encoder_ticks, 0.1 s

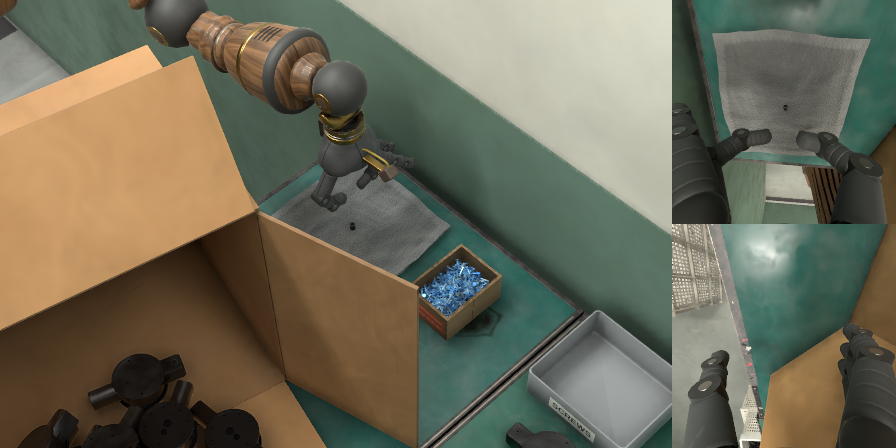R joints 45 21 52 15 -99 -103, 661 -452 868, 0 0 -100, 0 100 0, 126, tips 0 -75 145, 23 74 147, 0 74 147, -23 74 147. L joints 34 16 69 12 -104 84, 626 382 844, 0 3 -100, 0 -100 -3, 25, tips 0 22 129, 23 -101 131, 0 -21 130, -23 -101 131. Torso joints 781. Camera 1477 -308 2166, -49 38 -79, 66 75 -6
2563,2290,2635,2218,926,874,126,0,-75,145,23,74,147,0,74,147,-23,74,147,2434,2227,2838,2179,869,3002,25,0,22,129,23,-101,131,0,-21,130,-23,-101,131,781

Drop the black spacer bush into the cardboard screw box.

2562,2290,2644,2219,918,876,126,0,-75,145,23,74,147,0,74,147,-23,74,147,2434,2228,2847,2180,860,3004,25,0,23,129,23,-104,129,0,-21,130,-23,-104,129,757
